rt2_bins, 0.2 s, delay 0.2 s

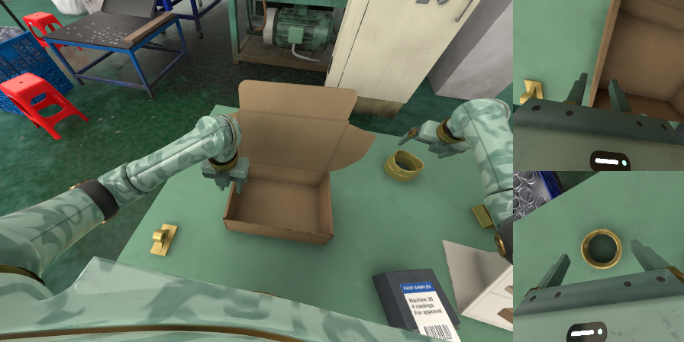R 654 -429 130, 40 -11 -91, -28 -96 -1, 110. L 392 145 120, 1 -1 -100, 4 -100 1, 40. Base. Head 11 54. Camera 123 14 608, 57 12 -81, 20 -98 0

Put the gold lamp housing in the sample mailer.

0 128 128 123 128 128 128 0 128 128 128 128 128 128 163 128 128 128 128 128
